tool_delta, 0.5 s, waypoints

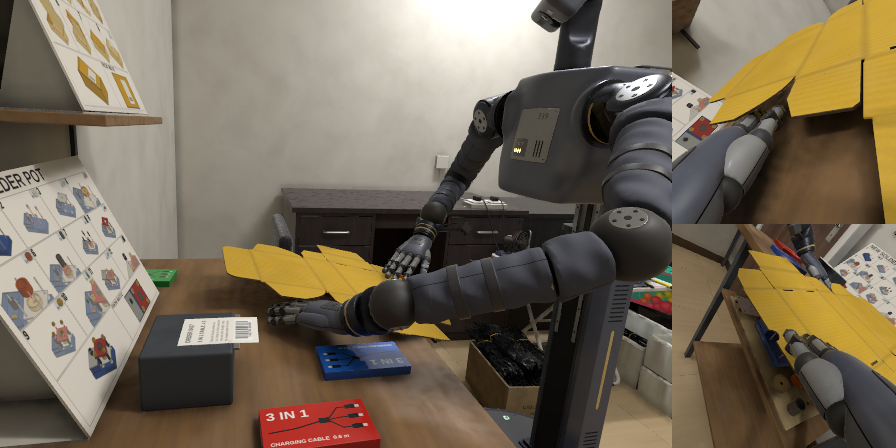R 222 397 1073, -11 98 -18, -53 -22 -82, 30, tips 55 104 74, 27 143 97, 4 155 100, -17 145 96, -39 120 89. L -19 392 709, -27 93 24, 71 36 -61, 29, tips 55 -104 74, 26 -143 97, 4 -153 102, -17 -145 97, -39 -121 88. Base. Camera 1133, 1 22 98, 100 -5 0

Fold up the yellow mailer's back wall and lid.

R503539480498498510499t500500500i500500500m501499501r500499501l499503496 L518462516507504511500i500500500m500500500r500500500l500498497 B500500500
